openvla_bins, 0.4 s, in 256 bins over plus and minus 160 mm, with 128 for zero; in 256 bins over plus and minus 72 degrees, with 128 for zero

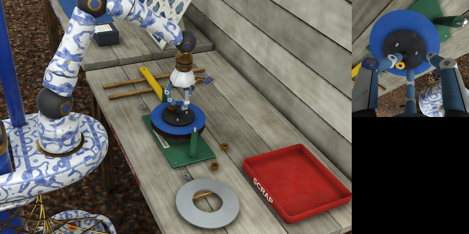R 19 -52 1528, -5 79 61, -67 42 -61, 37, tips 0 -27 146, 23 14 147, -23 13 146. Base. Camera 1063, 6 -79 -61

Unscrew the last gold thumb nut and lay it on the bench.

106 116 151 125 168 158 67 128 128 128 128 128 128 128 128 128 128 128 128
